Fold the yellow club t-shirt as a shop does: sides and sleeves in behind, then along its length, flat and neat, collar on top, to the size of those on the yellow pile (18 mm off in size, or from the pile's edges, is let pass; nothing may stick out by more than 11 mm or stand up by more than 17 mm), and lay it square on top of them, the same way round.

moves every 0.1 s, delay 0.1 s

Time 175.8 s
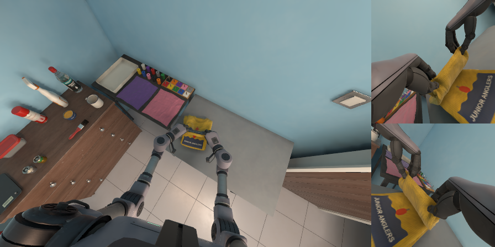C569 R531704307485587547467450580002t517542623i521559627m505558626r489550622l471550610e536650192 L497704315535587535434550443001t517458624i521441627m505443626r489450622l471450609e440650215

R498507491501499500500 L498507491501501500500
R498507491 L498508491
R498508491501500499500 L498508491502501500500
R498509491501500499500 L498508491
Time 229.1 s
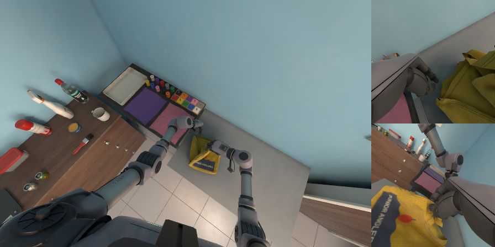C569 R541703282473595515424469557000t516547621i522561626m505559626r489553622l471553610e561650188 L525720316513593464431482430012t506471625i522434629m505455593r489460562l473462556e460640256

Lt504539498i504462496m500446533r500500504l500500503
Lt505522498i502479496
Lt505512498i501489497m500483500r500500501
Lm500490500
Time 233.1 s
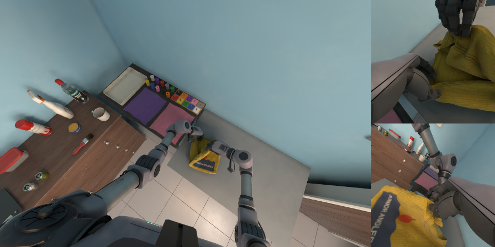C569 R541703282473595515424469557000t516547621i522561626m505559626r489553622l471553610e561650188 L521726303500595468407488464033t515477625i523429625m505429625r489460567l473462560e459642253

L500506501
L500506500
L500504500
hold
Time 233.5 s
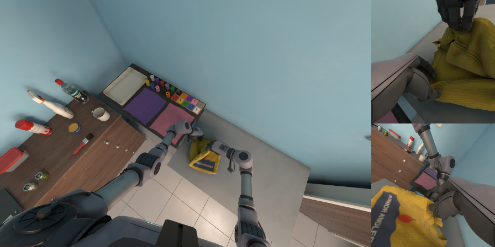C569 R541703282473595515424469557000t516547621i522561626m505559626r489553622l471553610e561650188 L521728303500595468407488464033t515477625i523429625m505429625r489460567l473462560e459641255

L500500500
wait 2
L501501499503501501500
L501501498506501503500
L501502497508501504500
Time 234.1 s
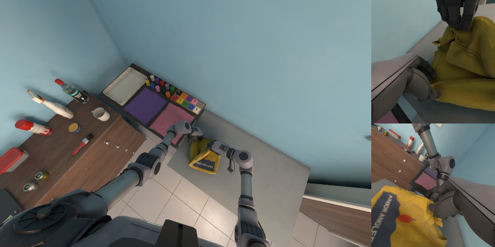C569 R541703282473595515424469557000t516547621i522561626m505559626r489553622l471553610e561650188 L522728303499596471407488464033t515477625i523429625m505429625r489460567l473462560e459642252

L500501498508501503500t500498500i500501500m500502500
Lt500496499r500500499
L499500499t500490498i500504500m500504499r500500498l500500498
Lt501483496i499507499m500507498r500500497l500500497
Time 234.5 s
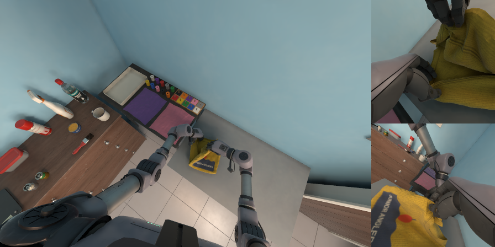C569 R541703282473595515424469557000t516547621i522561626m505559626r489553622l471553610e561650188 L521729303495598479407488464029t515474624i523430625m505431625r489460566l473462560e459644248

L498501499t500501500i500500501m500501500r500500501l500501500
Lt500504502i500501501m500501501r500500501l500500501
L498501499t500504501i500501500
Lt500491498i500506498m500505498r500499498l500499499
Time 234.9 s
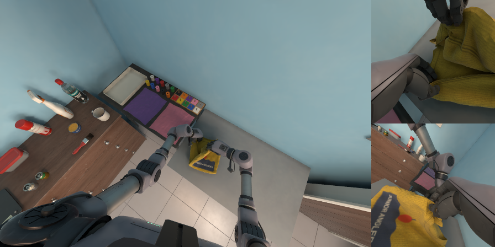C569 R541703282473595515424469557000t516547621i522561626m505559626r489553622l471553610e561650188 L521729302495598479407488464022t515471624i522433626m505434625r489460566l473463559e459644247

L498500499t501481494i499510497m500509496r500500497l500500497
Lt501483495m500509497r500500497
L498500499r500500497l500500498
Lt501494498i500504499m500504499r500500497l500500498
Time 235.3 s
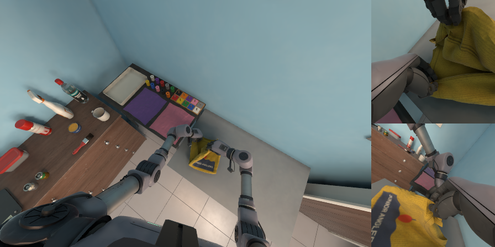C569 R541703282473595515424469557000t516547621i522561626m505559626r489553622l471553610e561650188 L520729302495598479407488464000t516456620i522441624m505442622r489460563l473463556e459645246

L498501499t501493498i500505499r500500497l500500498
Li500506499m500504499r500500497l500500498
L498500500t501492497r500499497l500499498
L498500500t501491497i499507498m500505499l500499498
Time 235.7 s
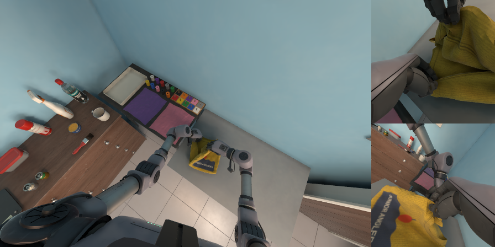C569 R541703282473595515424469557000t516547621i522561626m505559626r489553622l471553610e561650188 L519729302495598479407488464000t516456621i522441624m505442623r489460559l473462554e458645246

Lr500499498l500499498
Lm500506498r500499498l500499498
Lt501490496i499508498
Lr500499499l500499499
Lt501489496m500505498r500499500
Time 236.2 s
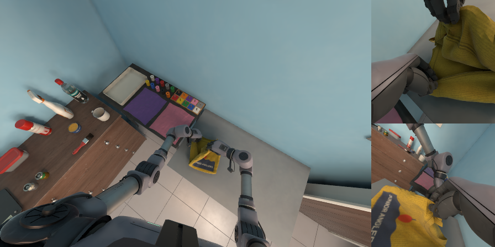C569 R541703282473595515424469557000t516547621i522561626m505559626r489553622l471553610e561650188 L519729302495598479407488464000t516456621i521442625m505444623r488458556l472461551e458645246

Li499508497m500506498
Ll500499500
Lt502488495i499509497
hold
Lm500506497
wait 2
L501498499
L501496499
L502495499
L503495499499500500500
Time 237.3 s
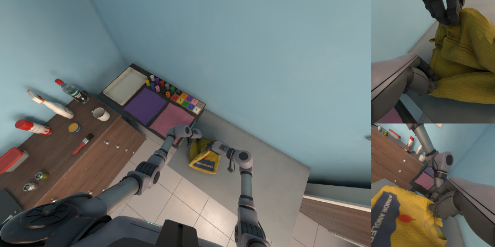C569 R541703282473595515424469557000t516547621i522561626m505559626r489553622l471553610e561650188 L519728301495598479407488464000t515456622i521443625m505445624r488457556l472459551e458645245

L504497499498499500500
L505498499498499499500
L505498499
L505498498499500498500
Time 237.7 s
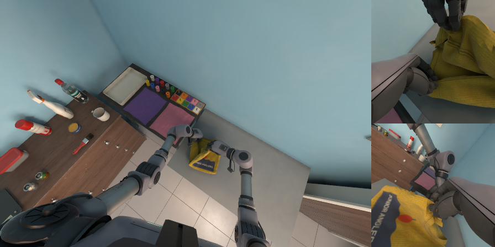C569 R541703282473595515424469557000t516547621i522561626m505559626r489553622l471553610e561650188 L521727301496597477408488464000t515456622i521443625m505445624r488457556l472459551e459645245

L505499498498500498500
L505500498
L504499499499500499500
L503500499499500499500
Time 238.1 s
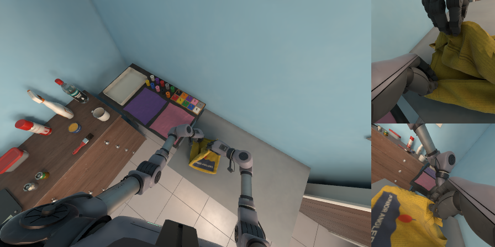C569 R541703282473595515424469557000t516547621i522561626m505559626r489553622l471553610e561650188 L523726300498597475407489464000t515456622i521443625m505445624r488457556l472459551e460645246

hold
L501500500
hold
hold
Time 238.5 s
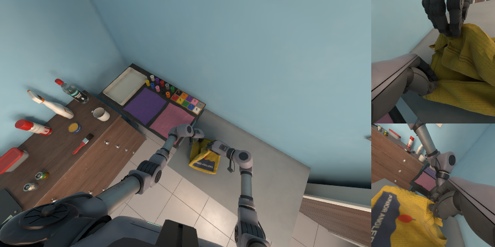C569 R541703282473595515424469557000t516547621i522561626m505559626r489553622l471553610e561650188 L524726300499597474407489464000t515456622i521443625m505445624r488457556l472459551e460644246

L501500500499500500500
L502500499
L504500499498499499500
L504500499
